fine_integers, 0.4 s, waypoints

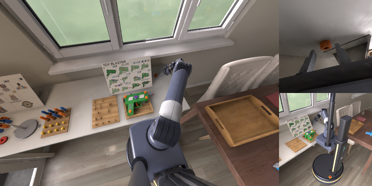R 646 -230 781, 23 67 -71, -95 32 0, 50. Base. Head -13 58. Camera 9 136 1519, 52 -12 -85, -23 -97 0
64650,-22957,78148,-14186,19835,5868,5049,0,0,0,-2284,10115

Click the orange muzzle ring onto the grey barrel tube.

65293,-21026,77335,-14170,19863,5819,5049,3,4,2,-2284,10114
